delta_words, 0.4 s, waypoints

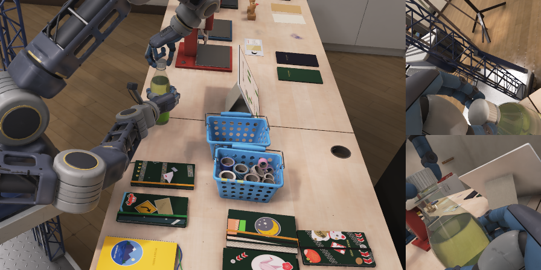R -79 727 1155, -24 17 96, 97 0 24, 52, tips 13 8 105, 17 72 105, 3 73 105, -10 74 102. L -78 634 1158, 1 100 0, 99 -1 16, 26, tips 12 -20 104, 21 -58 105, 5 -58 105, -8 -37 47. Camera 839, 4 61 79, 100 -7 0

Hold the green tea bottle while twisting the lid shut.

R right 0 tipaway 0 close 15t499537490i499479497m500489498r501494500 L away 1 cw 52 tipleft 1 close 15t502486497i499507498m500507498r500500500
